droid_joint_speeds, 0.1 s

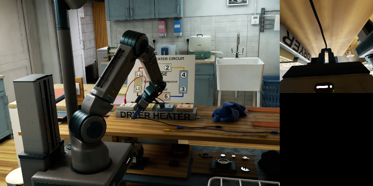R joints -50 35 23 105 25 57 54, 118 464 49, -59 0 -80, 0 -100 -1, 11. Torso joints 518. Base. Camera 518 -966 556, -24 94 -25, 97 23 -5

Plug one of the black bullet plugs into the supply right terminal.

[-0.67, -0.72, -0.31, 0.04, -0.96, 0.02, 0.80, 1.00, -0.001, 0.000, 0.000, 0.00]
